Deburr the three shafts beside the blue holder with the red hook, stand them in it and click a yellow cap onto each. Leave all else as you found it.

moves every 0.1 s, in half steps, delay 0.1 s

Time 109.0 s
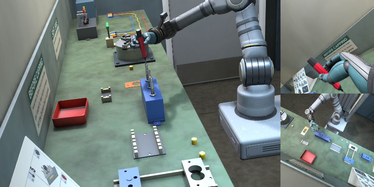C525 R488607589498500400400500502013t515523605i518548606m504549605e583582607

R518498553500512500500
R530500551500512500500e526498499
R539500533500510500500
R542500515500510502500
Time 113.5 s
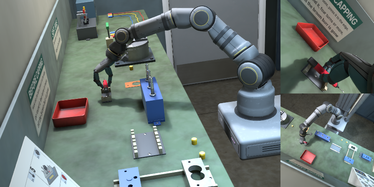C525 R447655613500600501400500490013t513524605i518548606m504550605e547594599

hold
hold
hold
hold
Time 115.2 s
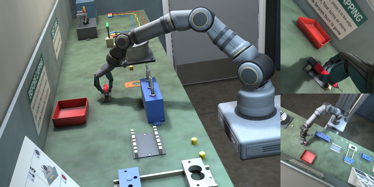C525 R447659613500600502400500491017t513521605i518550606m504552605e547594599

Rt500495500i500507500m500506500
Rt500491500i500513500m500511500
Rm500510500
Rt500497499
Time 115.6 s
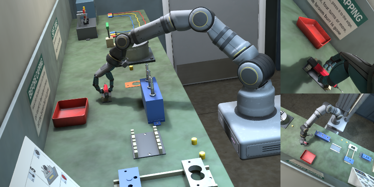C525 R447659614500600502400500491032t513515605i518560606m504560606e547594599

Ri499503499
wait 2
R500498500
R500494500
R502476506500502500500
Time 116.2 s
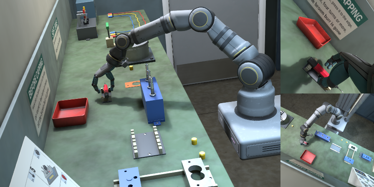C525 R447659613500600502400500491038t513514604i517565605m504565606e547594599

R505458518500506500500
R518452551500518500500
R529460585498530500500
R540470617498542500500
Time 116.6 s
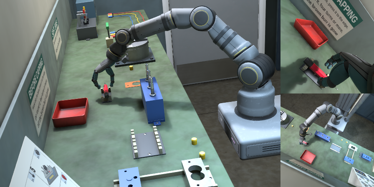C525 R448654616500600502400500494038t513514604i517565605m504565606e548593599

R546476634498548500500
R550482640500552500500
R552486644500552500500
R552494644500552500500
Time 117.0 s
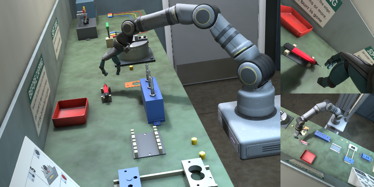C525 R455650637500600501402500520038t513514604i517565605m504565606e551592601

R552502644500552500500
R550510644500552500500
R550514640500552500500
R546516630500548502500
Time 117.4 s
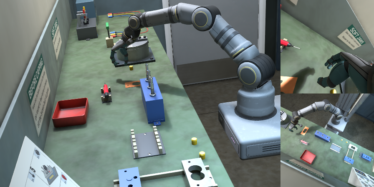C525 R463650661501600500412500548038t513514604i517565605m504565606e551595605

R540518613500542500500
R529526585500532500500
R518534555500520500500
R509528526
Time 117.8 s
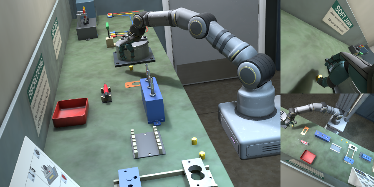C525 R470653680500600499427501568038t513514604i517565605m504565606e548604611

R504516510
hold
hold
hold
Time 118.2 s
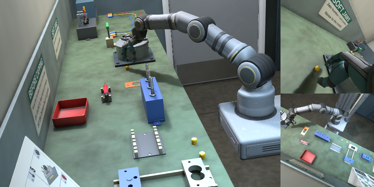C525 R471656684500600500430500571038t513514604i517565605m504565606e547607612

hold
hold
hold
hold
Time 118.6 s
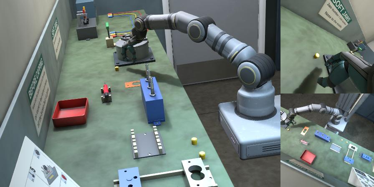C525 R471656684500600500430500571038t513514604i517565605m504565606e547607612

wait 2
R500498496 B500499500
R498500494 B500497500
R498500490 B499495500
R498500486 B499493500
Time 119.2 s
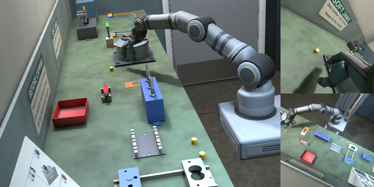C525 R471656684500600500430500571038t513514604i517565605m504565606e547606613

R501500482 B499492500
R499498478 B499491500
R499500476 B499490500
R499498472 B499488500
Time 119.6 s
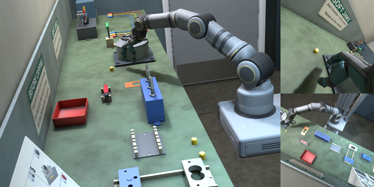C525 R471656684500600500430500571038t513514604i517565605m504565606e548603614

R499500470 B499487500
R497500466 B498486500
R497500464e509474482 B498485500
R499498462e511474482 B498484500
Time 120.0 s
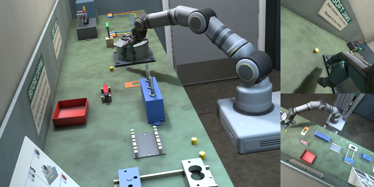C525 R471657685500600500430500571038t513514604i517565605m504565606e549599616

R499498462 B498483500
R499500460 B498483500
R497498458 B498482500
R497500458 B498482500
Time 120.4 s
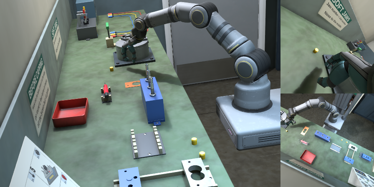C525 R471656685500600500430500571038t513514604i517565605m504565606e551595619

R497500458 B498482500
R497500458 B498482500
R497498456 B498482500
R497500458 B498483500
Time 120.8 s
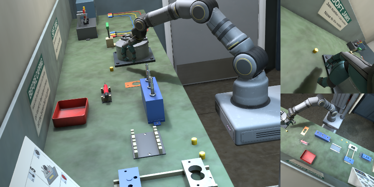C525 R471656685500600500430500571038t513514604i517565605m504565606e552591622

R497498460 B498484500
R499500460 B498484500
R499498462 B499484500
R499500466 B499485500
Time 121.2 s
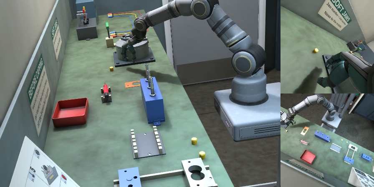C525 R471656685500600500430500571038t513514604i517565605m504565606e553588625

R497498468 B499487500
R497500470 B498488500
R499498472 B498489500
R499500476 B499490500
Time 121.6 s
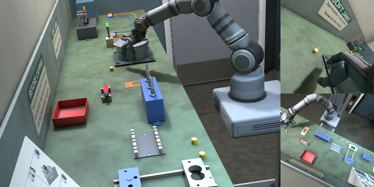C525 R471656685500600500430500571038t513514604i517565605m504565606e554586627

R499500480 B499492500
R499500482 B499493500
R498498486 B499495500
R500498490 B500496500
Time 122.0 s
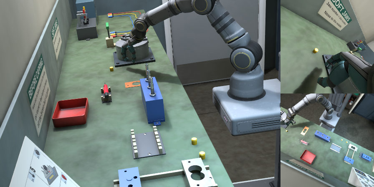C525 R471656685500600500430500571038t513514604i517565605m504565606e554585629

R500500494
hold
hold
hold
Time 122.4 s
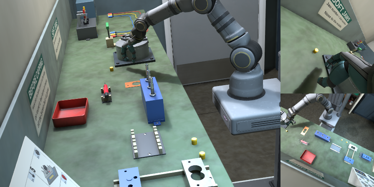C525 R471656685500600500430500571038t513514604i517565605m504565606e554584629

hold
R470500501500484500500
R440500500500466500500
R406500501500448500500
R394500503500442500500
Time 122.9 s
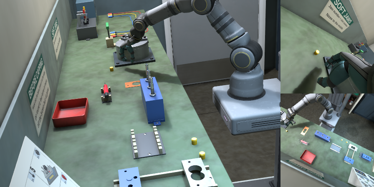C525 R467656685500600500425500566038t513514604i517565605m504565606e553586631

R402498503500446500500
R420498501500456502500
R450498502500472502500
hold
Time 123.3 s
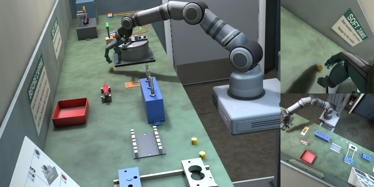C525 R451656685501600500408501540038t513514604i517565605m504565606e545599641

hold
hold
hold
R500508498t500503500i500498500m500497499
R500516498500498500500t500505500i500496500m500494499
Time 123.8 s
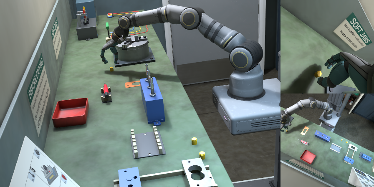C525 R448656685500600500406500535038t513514604i517565605m504565606e543604643

R500528498i500496500m500495500
R500532500t500504500i500496500m500496500
R500532500t500503500i500496500m500496500
R500528500t500503500i500496500m500495500
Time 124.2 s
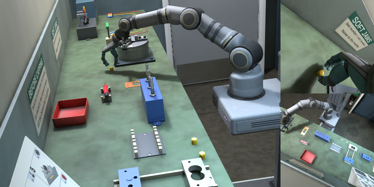C525 R448660685500600500406500534029t513519604i517561605m504559605e543604643

R500518500t500503500i500496500m500496500
R500510500t500503500i500496500m500496500
Rt500503500i500496500m500495500
Rt500504500i500496500
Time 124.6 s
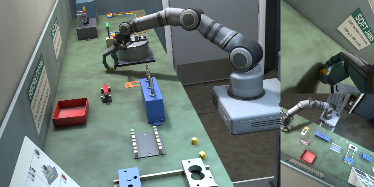C525 R448664685500600500406500534020t513522604i517556605m504554605e543605643

Ri500496500m500495500
Rt499504500i500496500m500495500
Rt499499500i500495500m500497500
Rt500501500i500499500m500499500
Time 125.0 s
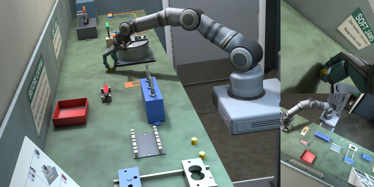C525 R448664685500600500406500534013t513525604i517551605m504549606e543605643

Rt501508498i500497499m500498499
Rt502516495i500494497m500496498
Rt501514496
Ri500492498m500495498
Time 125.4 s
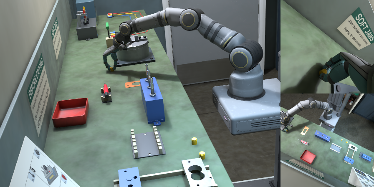C525 R448664685500600500406500534010t513526604i518550605m504548606e543605643

hold
hold
R504476490i499493497
R511454474500500502500
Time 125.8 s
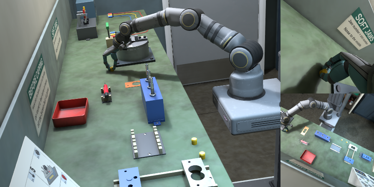C525 R448664685500600500406500534009t513527604i518549606m503548606e543605643

R528438439500496502500
R543438407500492500500
R556440380500488500500
R560442368500488500500t501513496i499492497m501494497
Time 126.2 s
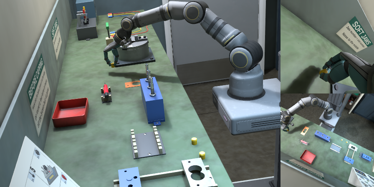C525 R452656677499600500405499532009t513527604i518549605m503548606e548595639

R564442364500486500500t501515495i499490496
R564442362500486498500t502517494m500493496
R564442362500486498500
R564442362500486498500m500493497
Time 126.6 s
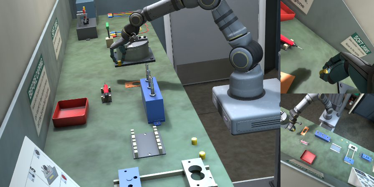C525 R462646656499600501403498525009t513527604i517549605m504548605e561580628

R564442362498486498500
R562442362498486498500
R562442360498486498500
R562442362500488498500
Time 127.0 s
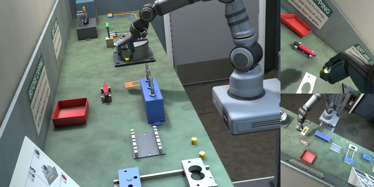C525 R473637633499600500402499518008t514527604i517549605m503547605e574573615

R562442362500488498500
R562442366500488498500t500516495
R558444374498486498500
R552452386498488498500e557506458
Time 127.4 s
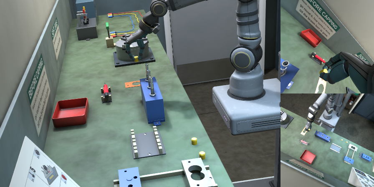C525 R483627610499600501401499511008t514527604i517549605m503547605e588571605

R541472409498490500500e543508467
R528490437
R515502464t499511497i500493498m501495498
R506502484500498498500
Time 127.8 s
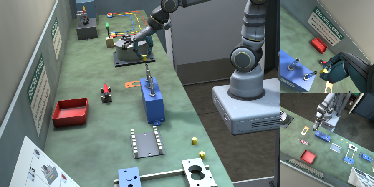C525 R491621594499600501400499505008t514527604i517549605m503547605e596572599

Rm501495497
Rt500512496
hold
hold
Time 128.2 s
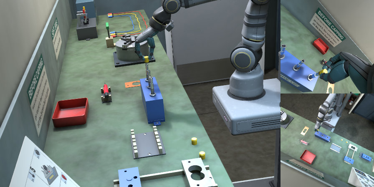C525 R492621592500600501400500504009t513526605i518549605m503548605e597572599

hold
hold
R496502504
hold
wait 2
